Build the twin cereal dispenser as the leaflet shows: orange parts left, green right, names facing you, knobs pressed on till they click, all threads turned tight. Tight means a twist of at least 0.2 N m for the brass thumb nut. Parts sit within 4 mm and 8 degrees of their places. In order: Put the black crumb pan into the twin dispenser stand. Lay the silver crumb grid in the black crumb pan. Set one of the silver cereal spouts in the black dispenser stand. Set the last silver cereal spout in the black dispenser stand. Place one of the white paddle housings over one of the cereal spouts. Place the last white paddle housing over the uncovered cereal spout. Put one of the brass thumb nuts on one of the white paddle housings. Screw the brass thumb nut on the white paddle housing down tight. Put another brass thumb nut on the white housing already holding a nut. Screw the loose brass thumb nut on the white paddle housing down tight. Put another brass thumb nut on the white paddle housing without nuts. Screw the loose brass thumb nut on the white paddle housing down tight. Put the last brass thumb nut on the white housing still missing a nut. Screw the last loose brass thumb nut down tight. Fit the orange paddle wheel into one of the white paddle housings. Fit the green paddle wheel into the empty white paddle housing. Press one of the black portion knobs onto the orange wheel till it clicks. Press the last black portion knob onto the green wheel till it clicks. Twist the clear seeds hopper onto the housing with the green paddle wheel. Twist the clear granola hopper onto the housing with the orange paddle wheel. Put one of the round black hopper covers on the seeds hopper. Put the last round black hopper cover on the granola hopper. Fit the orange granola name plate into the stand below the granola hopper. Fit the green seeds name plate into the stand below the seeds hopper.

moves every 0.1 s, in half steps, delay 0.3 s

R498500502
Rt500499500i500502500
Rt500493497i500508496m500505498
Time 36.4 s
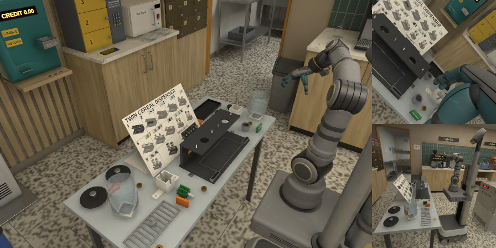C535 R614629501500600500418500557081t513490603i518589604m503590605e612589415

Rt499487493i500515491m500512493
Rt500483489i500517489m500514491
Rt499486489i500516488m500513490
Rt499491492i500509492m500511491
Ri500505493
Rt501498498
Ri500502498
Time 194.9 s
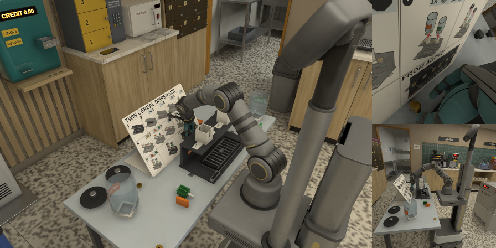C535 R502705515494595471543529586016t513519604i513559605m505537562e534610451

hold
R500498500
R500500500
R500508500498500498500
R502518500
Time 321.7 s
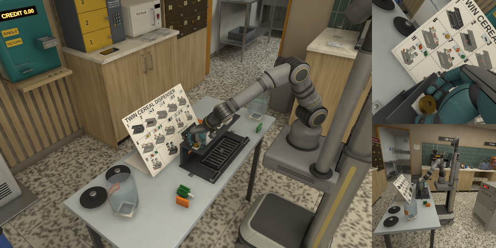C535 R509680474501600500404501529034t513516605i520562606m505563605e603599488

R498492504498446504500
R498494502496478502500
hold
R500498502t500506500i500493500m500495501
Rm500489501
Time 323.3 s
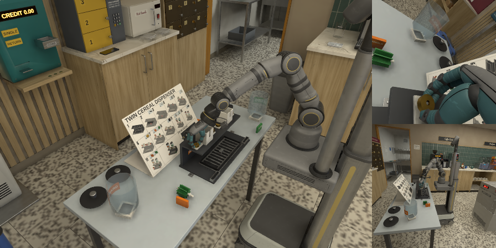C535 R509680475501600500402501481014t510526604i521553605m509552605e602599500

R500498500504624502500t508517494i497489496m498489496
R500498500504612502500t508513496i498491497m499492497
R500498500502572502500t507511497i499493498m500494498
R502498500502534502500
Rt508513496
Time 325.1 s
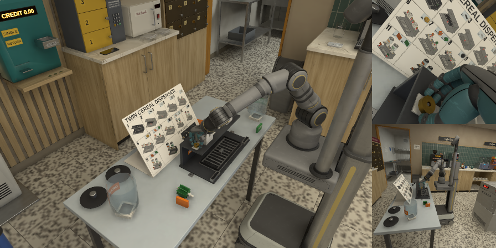C535 R509680474500600500433500574029t510518604i521559606m505559606e598603480

R498500502498448500500
R500500502498410500500
R502500502500384500500
R502498502498380500500
R500498502498382500500
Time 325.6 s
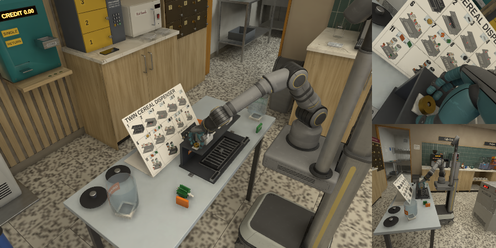C535 R509680474500600500421500561034t512516604i520562605m505563606e601600483

R498496504498392502500
R498494504498426502500
hold
R500496502498490500500
Rt500502501i500497500m500496500
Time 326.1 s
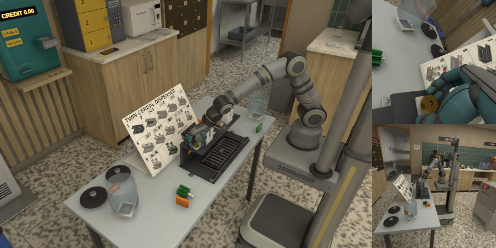C535 R509680474501600501402501478034t512516604i520562605m505563606e602599502

Rt500508501i500491500m500491500
Rt500504499i500497499m500497499
Rt501518495i499491498m500491497
Rt503530488i498484495m499485494
Rt505537481i497479493m499481492
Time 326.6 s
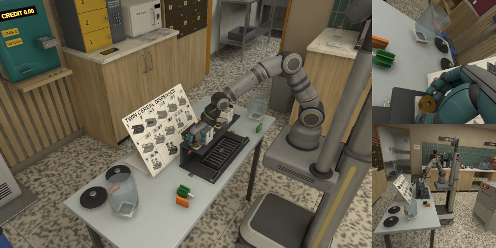C535 R509680474500600500405500469024t513521605i520557606m505557606e602599504

R500498500500506500500m499484492
R500500500500536500500i497480492
R500502500500572498500
R500500502500602500500i499480492m500485493
R500498504502616500500t509534482m501485493
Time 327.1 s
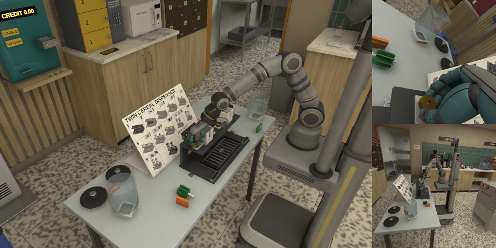C535 R509680474500600500404500472015t512526604i519555605m504552604e602599502

R498498504502622502500t511532484i499483493m501485493
R498498504502624502500t512529486i497485494m500486493
R500496502502594502500t514525489i496487495m499489495
R500496500502552502500t516521491m500493497
R498496496502518502500t510516494i498491497m501496498
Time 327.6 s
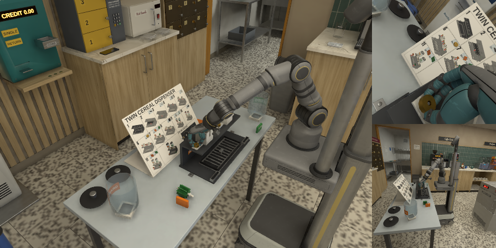C535 R509680474501600499413502549011t504529602i521553605m506552604e601601482

Rt510515495i499489497m500496499
Rt510514496i499490497
Rt510513497i499490498m500496500
Rt510509498i498493498m500499500
Rt509498501i499501500m501507502
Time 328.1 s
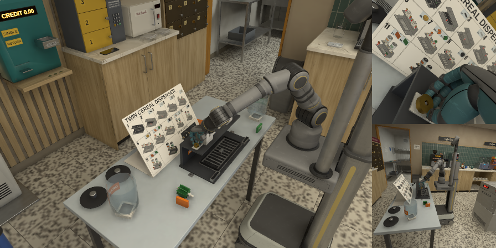C535 R510680475500600500433500575006t504532602i520553605m505547602e599603478

Rt508488502i500508500m501514502
Rt508486502i500509500m501514502
Rt510486502i500509500m500510501
Ri500504500m500504500
Rt502498500
R502498502500498500500t500501500
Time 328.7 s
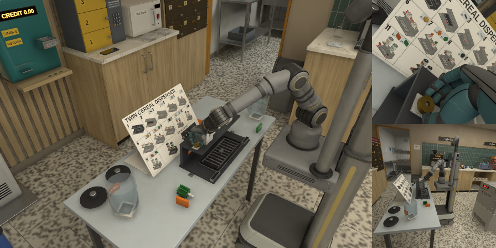C535 R509680474500600500433500574028t510520604i520560605m506560605e599604478

R500500502500470500500
R500500502498428498500t499501500
R500500504498394498500
R502498502498380500500
R502498502498382500500
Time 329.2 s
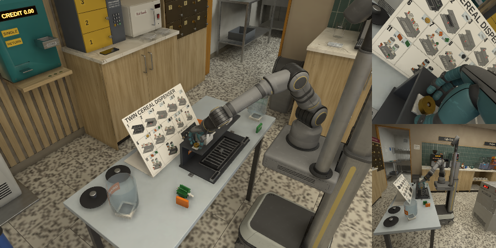C535 R509680474500600500426500567035t513516605i520563605m506563605e600601480

R500498502498388502500
R498494504498408502500
R498494504498444502500
hold
R500498500498494500500
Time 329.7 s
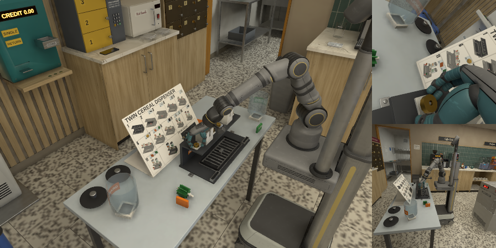C535 R510681474501600501401501486034t513516605i520563605m506563605e602598499

Rt499505500i500495500m500495500
R500498502t500510500i500489500m500489500
Rt500509498i499496499m500496499
Rt502522493i498489497m499490496
Rt500505499i499496499m500497499
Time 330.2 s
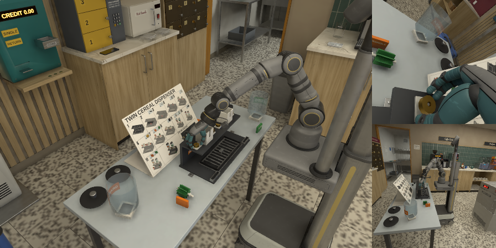C535 R509680474500600500405500469029t513519605i520560605m506560605e602599503

Rt502518494i499488497m499490497
Rt504531485i498481493m499484493
Rt505536481i497479492m499483492
R502500502500516500500t505536480m500484492
R500502502500552500500
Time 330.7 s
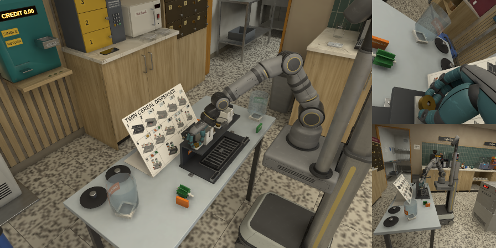C535 R509680474500600500405500469017t513525604i520555605m505553604e602599503

R502500500500584498500t505535481
R502500498500608500500t505533483m498485493e508500401
R500498500502618500500t507530485i499482493m498486493
R500496504502590504500t510527488i499485494m499486494
Rt514524490i498488495m500487494
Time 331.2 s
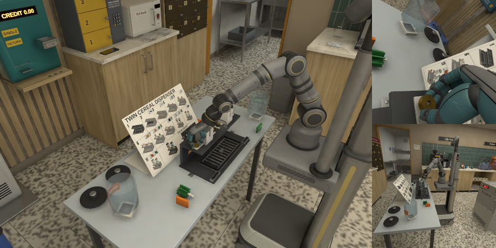C535 R509680474501600499400501502014t508527603i519554605m507553604e604598490

R500496502502514502500t514521492i496490496m500490496
Rt515518494i497491497m500492497
Rt516516495m500493498
Rt512513496i498492498m500495498
Rt504506499i499497499m500498499
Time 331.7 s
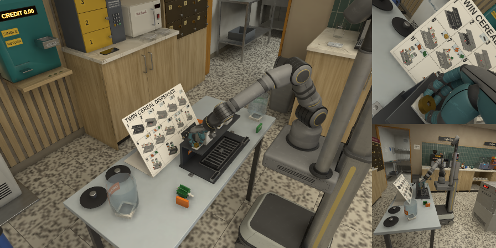C535 R509680474500600500412500548012t504528602i521553605m505551604e602600483

Rt498501499i500500499m500502500
Rt498500499i500501499m500503500
Rt499499499m500503500
Rt500498500i500502500m500503500
Rt502494500i500505500m500506500
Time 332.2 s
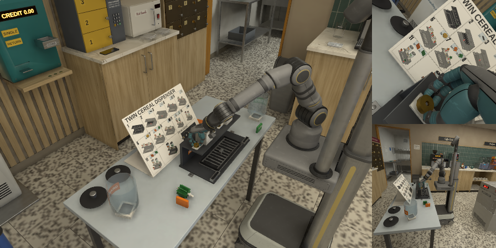C535 R509680475500600500413500548014t504526603i521555605m505551604e602600483

Rt506489502i499510501m500512501
Rt508490502i499507501
Rt506494502m500505501
R500496504t504499500
R500478504
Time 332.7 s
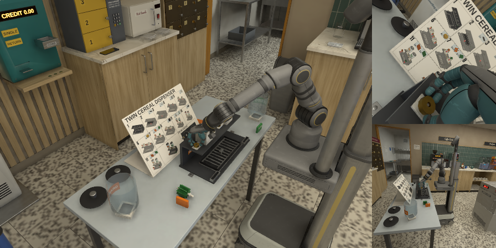C535 R509680474500600500412500548031t507518603i521562605m505561605e602600483

R500456502t501501500
R502440502
R502436502
R502436502
R500438502
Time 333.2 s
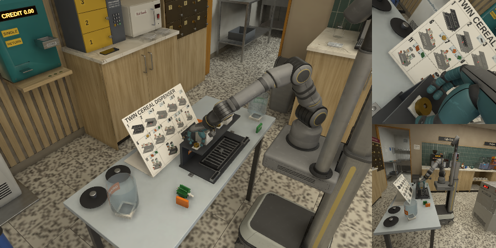C535 R509675474500600500412500548036t512515604i520564605m505564605e604598484

R500456502
R500476502
R500494502
hold
hold
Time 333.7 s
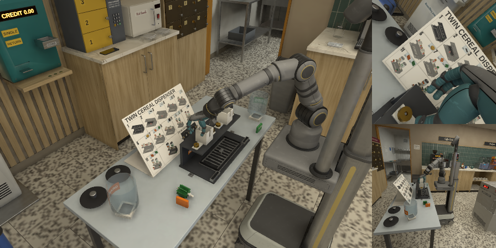C535 R509663474500600500412500548036t512515604i520564605m505564605e607597485

Rt500499500i500502500
Rt500489501i500513499m500507500
Rt499473498i499530494m500522498
Rt501461490i498535490m499532494
Rt499466486i497530488m498536488
Rt500478486i498520489
Rt501490491m499516491
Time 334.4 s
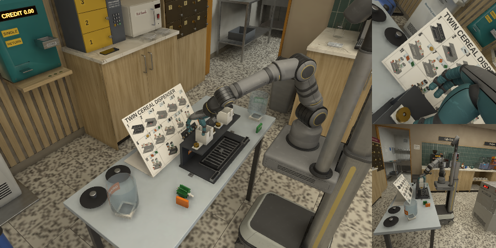C535 R509662474500600500412500548070t512498605i520584603m505578605e607597485

Rt501495495i500504496m500507495
Rt501498498
R500496502
R500484502e500486500
R500468504e500468500
